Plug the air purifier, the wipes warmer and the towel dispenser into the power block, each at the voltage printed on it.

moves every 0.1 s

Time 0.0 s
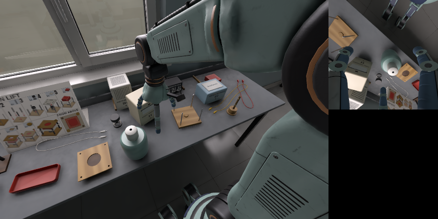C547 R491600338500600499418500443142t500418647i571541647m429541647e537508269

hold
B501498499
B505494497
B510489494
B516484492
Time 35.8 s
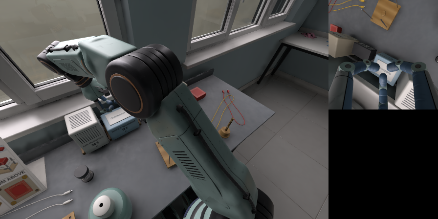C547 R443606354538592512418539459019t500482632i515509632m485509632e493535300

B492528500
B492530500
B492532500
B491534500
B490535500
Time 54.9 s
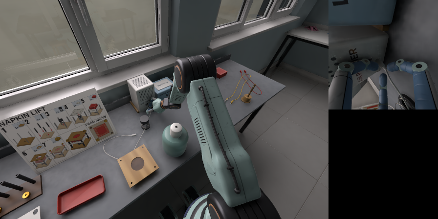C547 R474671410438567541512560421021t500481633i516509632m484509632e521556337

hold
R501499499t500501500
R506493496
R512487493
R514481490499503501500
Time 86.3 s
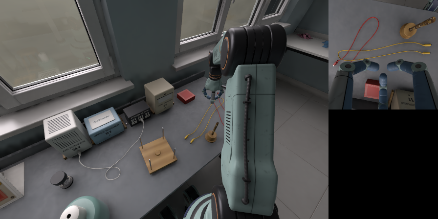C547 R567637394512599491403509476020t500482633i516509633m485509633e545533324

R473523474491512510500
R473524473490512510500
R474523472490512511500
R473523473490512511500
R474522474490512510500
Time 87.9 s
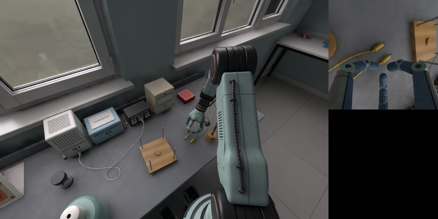C547 R536671363466585459407474524020t500482633i516509633m485509633e546549336

hold
R497503496
R494507491
R493508488
R493508489
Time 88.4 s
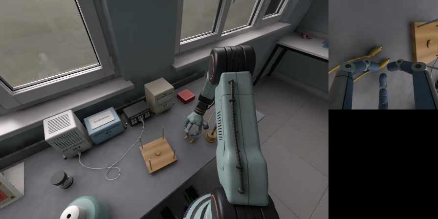C547 R534674359466585460407474524020t500482633i516509633m485509633e545548336

R496508494
R499509498
R500508500
R500506500
hold
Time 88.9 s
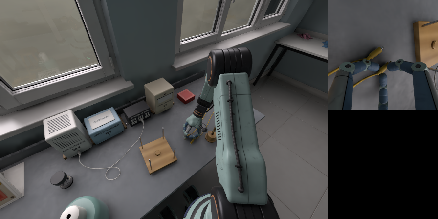C547 R533678358466585459407474524020t500482633i516509633m485509633e544551338

hold
Rt500505500i495497500m505497500
hold
Rt500505500i495497500
Rt500505499i495497499m505497499
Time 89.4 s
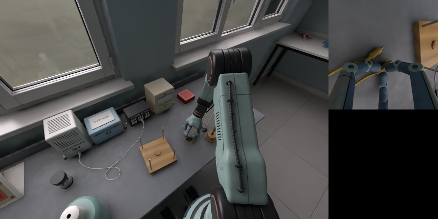C547 R533678358466585460407474524010t500487633i511506633m488507633e544551338

Rt500500499i499499499m501499499
Rt500501498i497498497m504498497
Rt500502498i496498497m504497496
hold
Rt500502499i499500500m502498499
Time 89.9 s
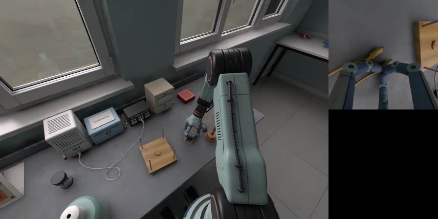C547 R533678358466585460407474524005t500487632i507504630m491506632e544551338

hold
hold
R500498500t500503498i499499500m504497497
R500495500t500504498
R500493500i498499499
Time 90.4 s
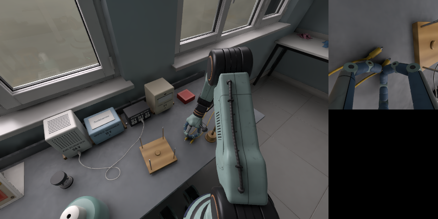C547 R533676358466585460407474524004t500488632i507504630m492506632e544550337

R500492500t500503499i499500500m502497498
R500491500t500502499m501496499
R500489500
R500488500t500502498
R500487500
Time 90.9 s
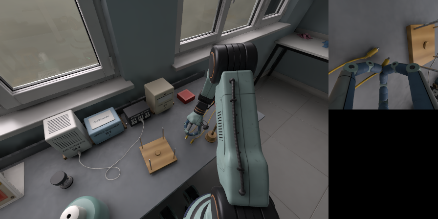C547 R533671358466585460407474524003t500488632i506504630m491506632e544546335

R500487500
R500488500
R500493500t500503499i499499500m504498498
Rt500502499m503498498
R500500500
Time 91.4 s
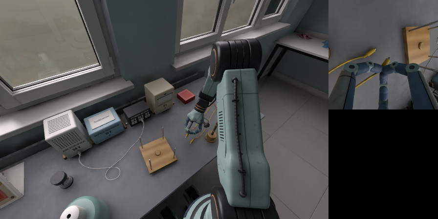C547 R533667358466585460407474524002t500489632i506503630m492506633e544543332

Rt500503498i499500499m504497497
Rt500504498i498499499m505497497
Rm505496496
Rt500502499i499500500m503497498
Rt500503499
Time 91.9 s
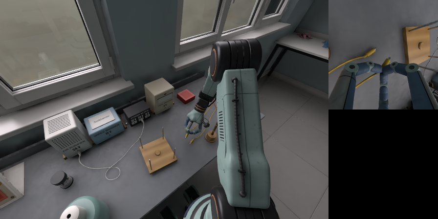C547 R533667358466585460407474524002t500489632i505503630m492506633e544543332

R500498500t500503498i498499499m505496496
R500490500t500504498
R499481500t500502499i499500500m504497498
R496474502500502499500t500503498i498499499m504496497
R492470505500504497500t500504498m505496496
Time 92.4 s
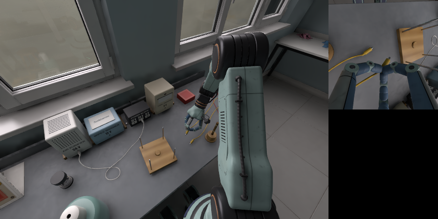C547 R532657359466585460407475526002t500489633i505503631m492506633e543538328

R484475510500509494500i497499498
R477484515501513491500
R473491517502515490500
R472493517502516490500
R472495517502516491500
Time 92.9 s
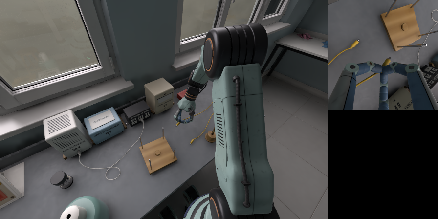C547 R519650367473592470413490549001t500490633i505503631m492506633e535533322

R472496516503516492500
R471496515504516493500
R471496514504517493500
R471498511504517494500
R471498509505517495500
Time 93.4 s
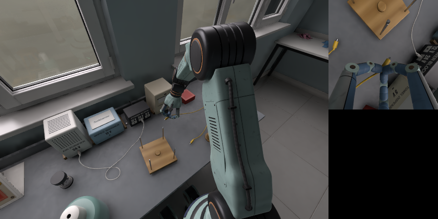C547 R503649375478596484432497573001t500490633i505503631m492506633e528531319

R470498506505518495500
R470499501504518496500
R470500497504518498500
R470501495504518499500
R470501493504518500500
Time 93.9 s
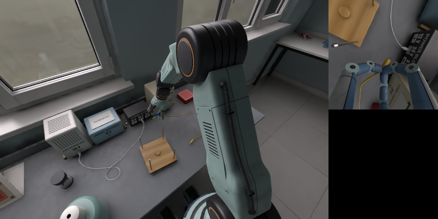C547 R486649374481598499460494591001t500490633i505503631m492506633e520529314

R470502490504518501500
R471504488505517503500
R471504487505517505500
R471504486504517506500t500504497i497498498m506495495
R471505486504517507500
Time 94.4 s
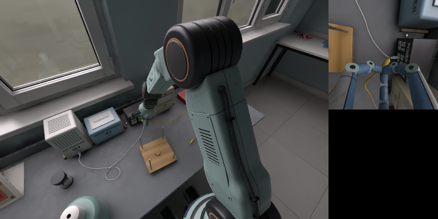C547 R469651368476596513492484598001t500490633i505503631m492506633e515527308

R471506485504516508500
R471506484505516509500
R470506482505515509500
R468506481504515509500
R467507481505515509500
